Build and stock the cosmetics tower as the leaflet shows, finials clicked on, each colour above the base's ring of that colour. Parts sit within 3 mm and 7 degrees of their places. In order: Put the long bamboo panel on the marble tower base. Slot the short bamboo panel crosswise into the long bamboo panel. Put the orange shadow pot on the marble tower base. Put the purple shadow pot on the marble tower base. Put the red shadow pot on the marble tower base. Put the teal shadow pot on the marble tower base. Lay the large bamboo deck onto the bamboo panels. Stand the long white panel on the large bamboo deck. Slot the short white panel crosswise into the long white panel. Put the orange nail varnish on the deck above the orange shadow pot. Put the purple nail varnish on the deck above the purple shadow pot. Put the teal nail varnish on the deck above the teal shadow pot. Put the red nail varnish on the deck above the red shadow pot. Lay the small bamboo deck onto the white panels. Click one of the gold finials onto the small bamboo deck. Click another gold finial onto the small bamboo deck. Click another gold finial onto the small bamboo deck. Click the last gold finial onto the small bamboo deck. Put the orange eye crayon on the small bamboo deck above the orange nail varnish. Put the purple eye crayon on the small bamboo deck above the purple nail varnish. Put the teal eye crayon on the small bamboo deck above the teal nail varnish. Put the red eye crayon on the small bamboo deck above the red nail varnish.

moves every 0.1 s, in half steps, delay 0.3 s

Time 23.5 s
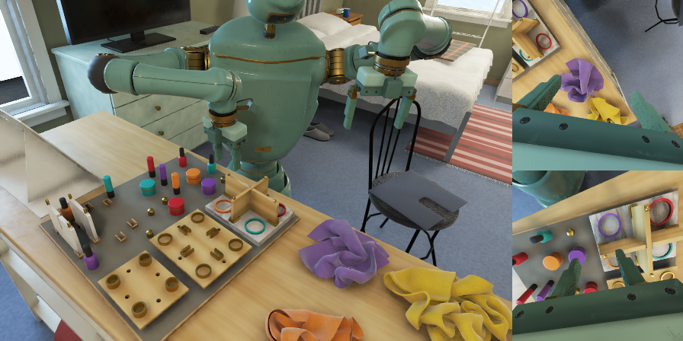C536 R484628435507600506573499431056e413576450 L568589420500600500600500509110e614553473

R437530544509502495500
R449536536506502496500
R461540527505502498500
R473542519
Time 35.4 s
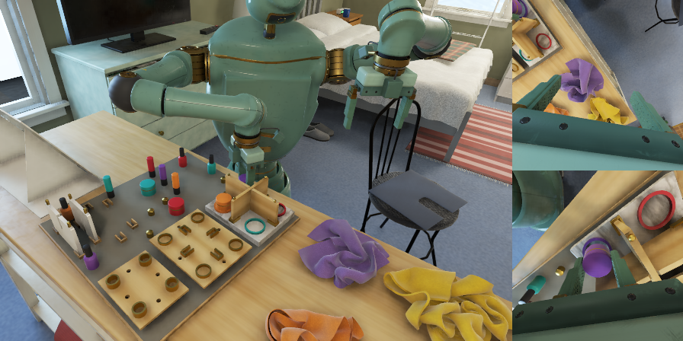C536 R498644434501600499542499409041e426584442 L568589420500600500600500509110e614553473

R499520502
R499518502
R500510500
R500506500
R499506502
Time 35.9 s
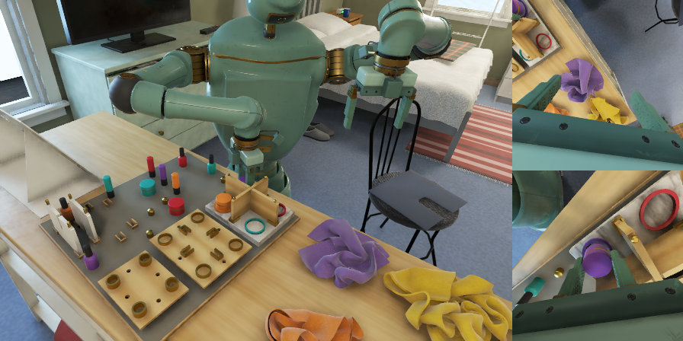C536 R498646434501600499542499409041e426585442 L568589420500600500600500509110e614553473

R499504502
hold
hold
R500500500500498500515
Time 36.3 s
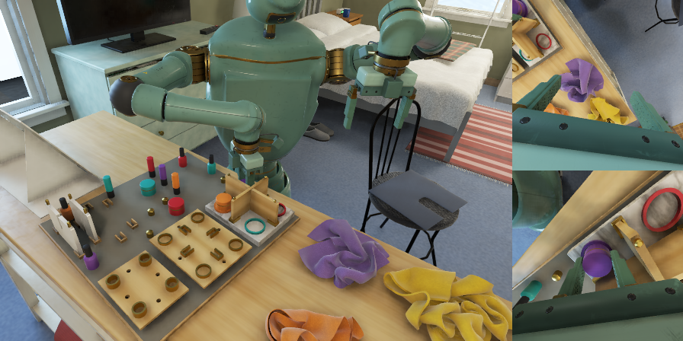C536 R498649434501600499541499409041e426586442 L568589420500600500600500509110e614553473

hold
R499500502500500500500
hold
R499492502 L509512506500498500500
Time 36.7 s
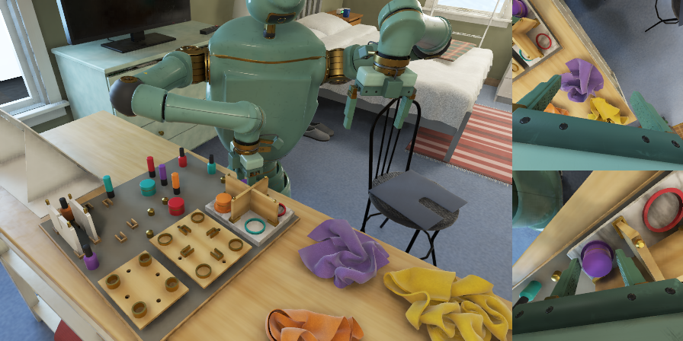C536 R498649434501600499542499409056e426587442 L568589420500600500600500509110e614553473

R500480500 L524534510500494500500
R500470500500502500500 L536550512500490500500
R500464500 L540554514500490500500
R499460502 L537554515500490500500
R500454500 L536554517500488500500
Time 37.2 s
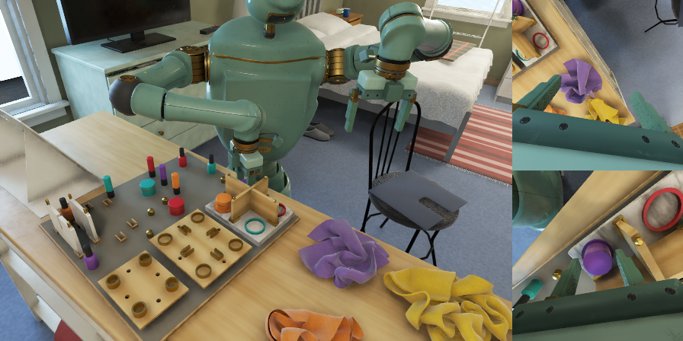C536 R498647434501600499542499409056e426586442 L570592420500600500599500511110e617555474

R494450498 L538554518500488500500
R484448496500504500500 L537554519500490500500
R470456490500508500500 L536552519500490500500
R451470482500510500500 L534552518500490500500
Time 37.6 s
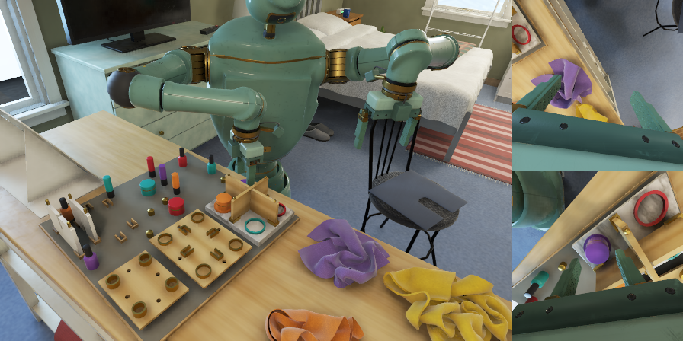C536 R498639434501600499541499409056e426581443 L579604423500600500598500519110e625562478

R435484478500512500500 L540542523500488500500
R428496475499516502500 L554520532500484500500
R426506475499516502500 L563502541500480500500
R424512474502516501500 L564498545500478500500
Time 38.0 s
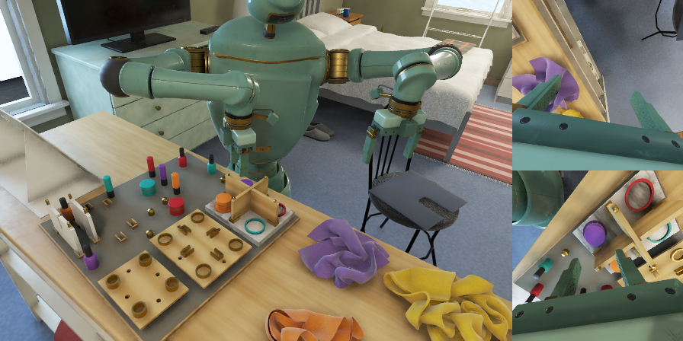C536 R492629431501600499537499407056e420576446 L587616427500600500596500527110e633570483

R426518475502516501500 L553498541503482499500
R432520477499516502500 L539498531503486499500
R440520478499514502500 L524498520500490500500
R445522480499512502500 L511500511500496500500
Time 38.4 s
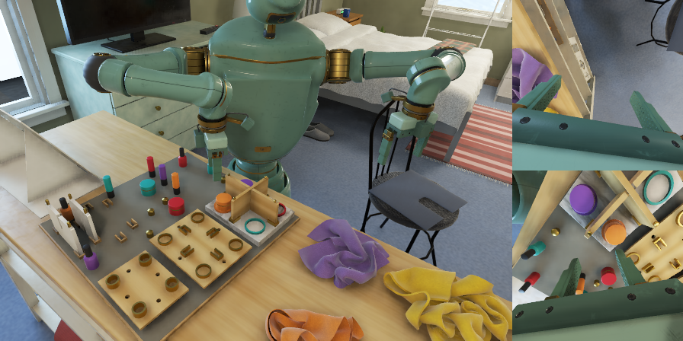C536 R476630426501600499526499403056e408577453 L599619435500600499592500540110e641573495

R451524482499510502500
R455524484500508500500 L500498500
R463526490500508500500
R473528491499506502500
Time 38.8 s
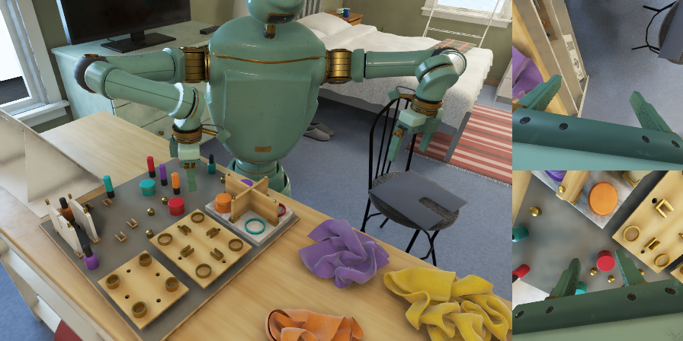C536 R462635421501600499515499401056e400580458 L605619439500600499588500547110e644575501

R481528493499504502500
R488526497
R494520500500502500500
hold
